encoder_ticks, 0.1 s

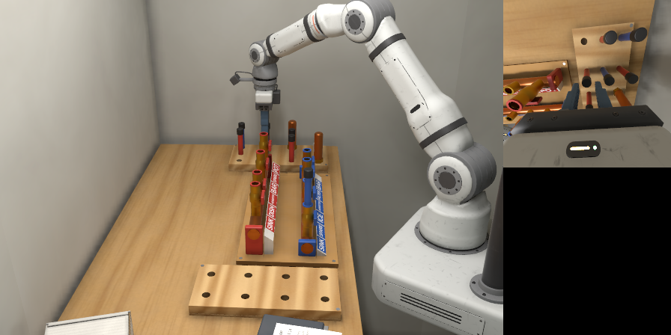R joints 10 38 80 0 62 -43, 670 -111 136, 0 0 -100, 54 -84 0, 30. Torso joints 473. Base. Camera -246 1136 749, 55 -71 -43, -80 -61 -2
2167,2476,2958,2051,2757,1560,30,473,0,0,2048

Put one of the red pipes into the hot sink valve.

2167,2482,2962,2051,2746,1560,30,473,0,0,2048
